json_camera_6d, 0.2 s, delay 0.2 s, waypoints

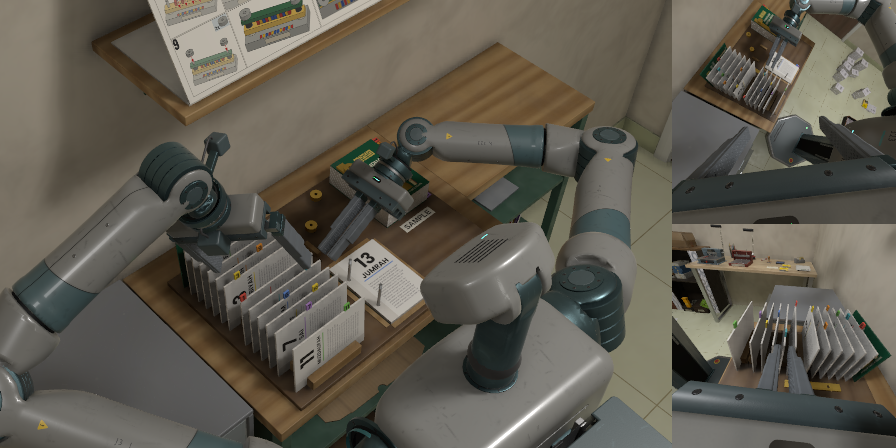R -11 47 1809, -62 78 -7, -70 -50 51, 13. L -110 52 1421, 32 42 85, 94 -6 -33, 128. Base. Camera 1512, 5 -67 -74
{"right": {"position": [-0.011, 0.047, 1.809], "rotation": [-0.367, -0.368, -0.855, -0.696, -0.501, 0.514], "gripper": 0.013}, "left": {"position": [-0.110, 0.052, 1.421], "rotation": [0.090, -0.908, 0.409, 0.942, -0.056, -0.332], "gripper": 0.128}, "base": [0.000, 0.000, 0.000]}

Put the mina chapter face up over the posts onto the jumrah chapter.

{"right": {"position": [-0.032, 0.078, 1.806], "rotation": [-0.368, -0.369, -0.853, -0.695, -0.500, 0.517], "gripper": 0.013}, "left": {"position": [-0.110, 0.052, 1.422], "rotation": [0.086, -0.907, 0.412, 0.942, -0.060, -0.330], "gripper": 0.128}, "base": [0.000, 0.000, 0.000]}
